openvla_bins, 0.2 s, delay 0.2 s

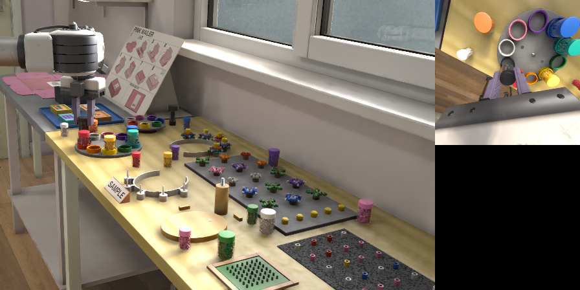R -369 -68 1501, -5 95 30, 97 12 -20, 29. Base. Camera 488, 5 -95 -31

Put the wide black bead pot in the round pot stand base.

128 129 128 128 128 128 56 128 128 128
